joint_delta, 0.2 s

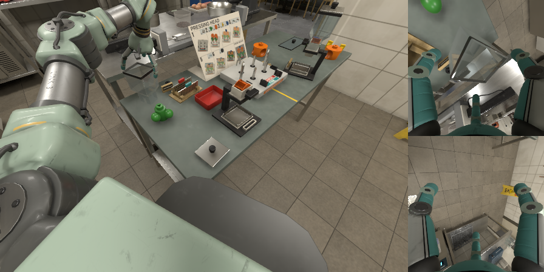R joints 125 65 -69 117 -150 157 -146, 402 -370 454, 54 -13 -83, 51 -74 44, 142, tips 0 -82 147, 71 41 147, -71 41 147. L joints 102 50 -102 51 -142 113 112, 577 595 205, 0 39 -92, -86 47 20, 136, tips 0 77 147, 66 -38 147, -65 -38 147. Torso joints 315. Base. Head 27 52. Camera 92 34 562, 55 28 -79, 45 -89 0

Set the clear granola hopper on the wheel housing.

Rm500500500 L455506522483510450515499t500500500i500500500m500500500 B500500500 E500500
